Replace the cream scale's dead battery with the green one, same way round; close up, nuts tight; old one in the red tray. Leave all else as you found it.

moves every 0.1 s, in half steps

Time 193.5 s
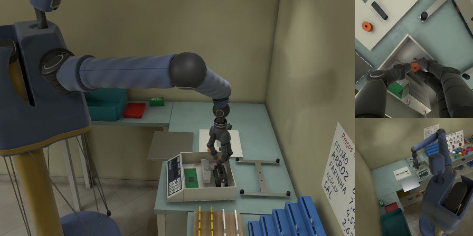C530 R549745575500600500567500426012t500482676i515517677m485516678e507599494

R500500500500504500500t500499500i500501500m500501500e500518491
R500498500500508500500t500498500i500502500m500502500e497524486
R500496500500510500500t500497500i500503500m500503500e497526486
R500494500500534500500t500496500i500504500m500505500
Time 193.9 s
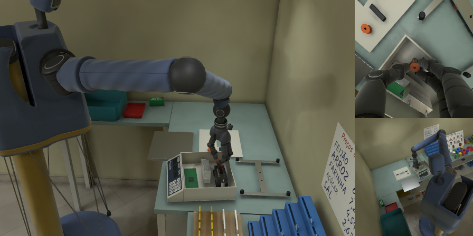C530 R549744575500600500562500421017t500479677i515519678m485519678e507602492

R500494500500570500500
R497496501500592500500m500503500
R497496501500598500500t500499500i500501500e501522494
R497496501500600500500t500499500i500501500
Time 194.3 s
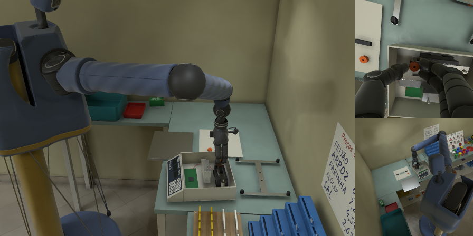C530 R550744575500600500500500400023t500477677i515522678m485522678e507606490

R499496502501600498500m500501500e499516493
R498498499500600500500
R500496500500600500500
R500498500500598500500e500518496
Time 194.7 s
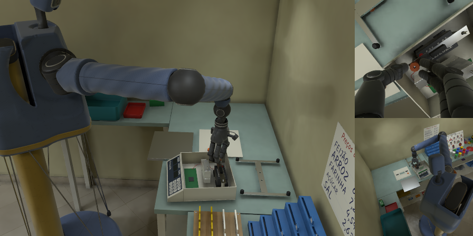C530 R550744575500600500433500426024t500476677i515522678m485523678e506610488

R497498501500598500500
R498496499500600500500e500518496
R498496499500600500500
R496498498502600501500e498514495
